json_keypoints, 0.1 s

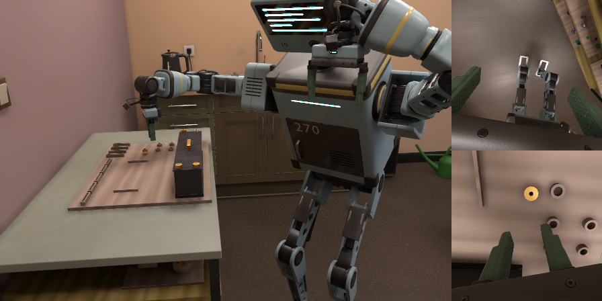R 341 -623 95, -1 0 -100, -53 -85 0, 36. L 401 161 353, 0 0 -100, 0 -100 0, 110. Base. Camera 1254 519 546, -72 -60 -34, -63 78 -3
{"right": {"points": [341.8, -623.9, 214.6, 355.7, -599.8, 94.6, 326.5, -647.1, 94.6]}, "left": {"points": [400.8, 161.4, 473.3, 400.8, 96.2, 353.4, 400.9, 226.2, 353.2]}, "base": [0.0, 0.0, 0.000]}

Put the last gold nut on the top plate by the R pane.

{"right": {"points": [354.5, -643.2, 198.1, 359.6, -616.0, 78.1, 349.8, -670.8, 78.2]}, "left": {"points": [400.8, 161.5, 473.4, 400.8, 96.3, 353.5, 400.9, 226.3, 353.3]}, "base": [-0.1, -0.1, 0.000]}
